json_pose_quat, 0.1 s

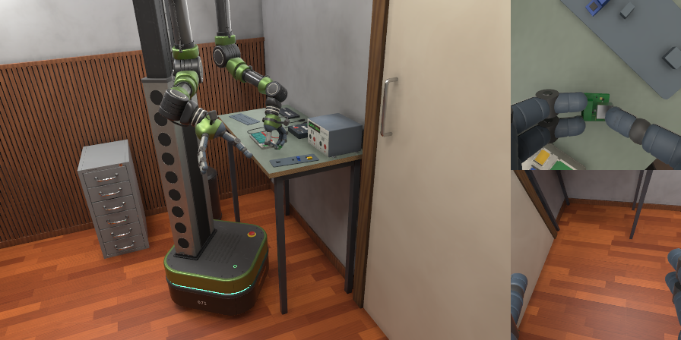R 339 -533 218, 58 -49 -65, -65 -76 0, 126, tips 0 -75 146, 12 74 147, -12 74 147. L 353 12 37, 18 3 -98, -40 -91 -10, 15, tips 0 17 129, 12 -15 131, -12 -16 131. Base. Camera 732 -1429 648, -29 85 -43, 95 29 -6
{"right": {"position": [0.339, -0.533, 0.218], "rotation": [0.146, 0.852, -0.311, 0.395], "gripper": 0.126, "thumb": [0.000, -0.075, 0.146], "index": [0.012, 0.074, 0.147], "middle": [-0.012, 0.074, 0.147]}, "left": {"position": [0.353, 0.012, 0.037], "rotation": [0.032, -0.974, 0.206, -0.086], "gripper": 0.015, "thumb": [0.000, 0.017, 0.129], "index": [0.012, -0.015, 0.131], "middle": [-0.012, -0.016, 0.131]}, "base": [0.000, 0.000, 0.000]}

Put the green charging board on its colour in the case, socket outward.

{"right": {"position": [0.339, -0.533, 0.217], "rotation": [0.146, 0.852, -0.312, 0.395]}, "left": {"position": [0.310, 0.052, 0.038], "rotation": [-0.015, -0.994, -0.093, -0.055], "gripper": 0.000, "thumb": [0.000, 0.012, 0.128], "index": [0.012, -0.012, 0.129], "middle": [-0.012, -0.013, 0.130]}}
